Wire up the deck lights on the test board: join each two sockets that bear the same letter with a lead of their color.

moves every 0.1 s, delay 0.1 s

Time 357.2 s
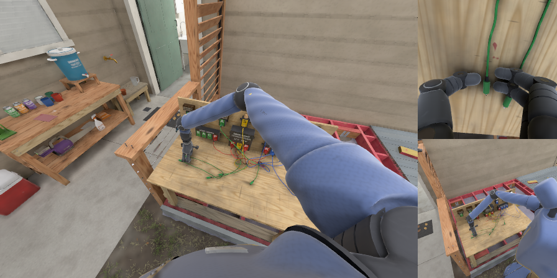C546 R457727421500600500474500403019t500479659i515520660m485520660e537573387

Rt500503500i500495500m500495500
Rt500503500i500495500m500495500
Rt500503500m500495500
Rt500503500i500495500m500495500
Rt500504500i500495500m500495500
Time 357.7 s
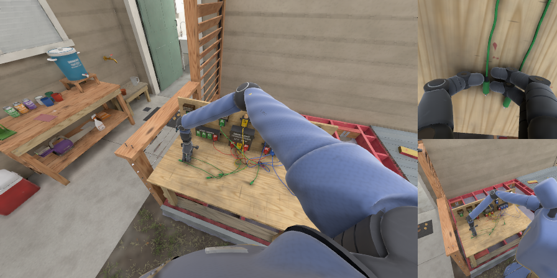C546 R457727421500600500474500403009t500483659i515514660m485514660e537573387

Rt500499500m500500499
Ri500495500m500501499
Ri500495500
Ri500495500
Ri500495500
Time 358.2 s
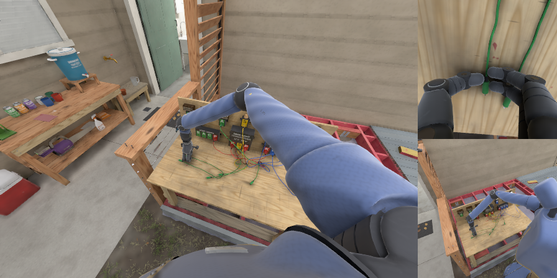C546 R457727421500600500474500403006t500482659i515508660m485514660e537573387

Rt500502500i500500499
Rt500506497i500498498m500496498
Rt500508497i500497498m500495498
Rt500507497i500496498
Rm500495498
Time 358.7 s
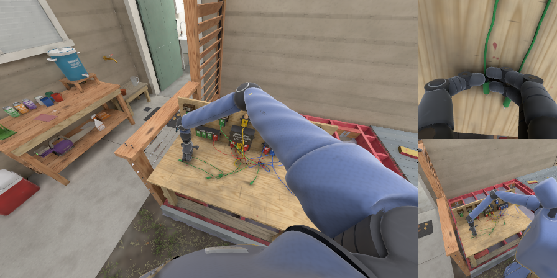C546 R457727421500600500474500403002t500485658i515506659m485514660e537573387

Ri500496498m500494498
Rt500506497
Ri500495498
R499498499t500507497m500493497
R500494499
